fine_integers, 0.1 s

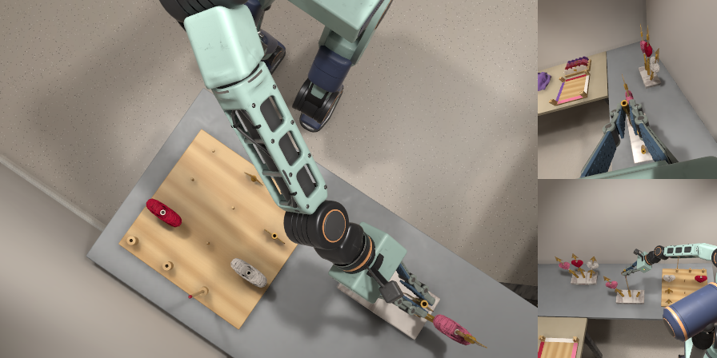R 434 503 1084, -2 76 -65, 100 3 0, 10. Base. Camera 516 261 2158, -10 -6 -99, -57 82 0
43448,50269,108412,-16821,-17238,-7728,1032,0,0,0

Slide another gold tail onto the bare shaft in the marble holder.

43458,50721,108002,-16816,-17210,-7796,0,-2,3,3
